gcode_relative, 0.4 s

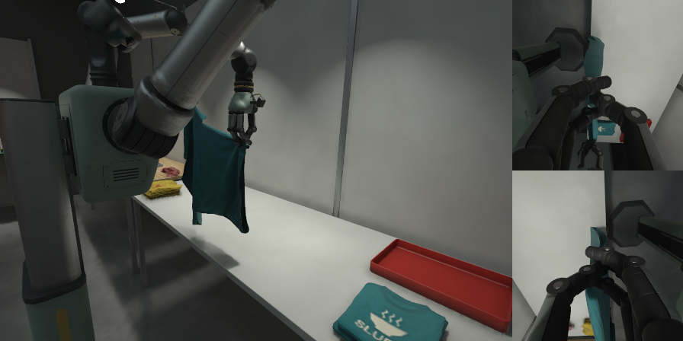R 382 -180 455, 0 0 -100, -100 0 0, 0, tips 0 2 141, 23 -6 142, 0 16 150, -23 -6 141. L 385 149 588, 0 0 -100, 100 -1 0, 0, tips 0 -2 142, 23 8 141, 0 -16 149, -23 7 141. Base. Camera -112 -782 533, 66 72 -22, 74 -67 1

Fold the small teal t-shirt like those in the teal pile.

T1 G91 G1 X-0.2 Y-0.3 Z0.4
T2 G91 G1 X0.9 Y0.3 Z-0.4
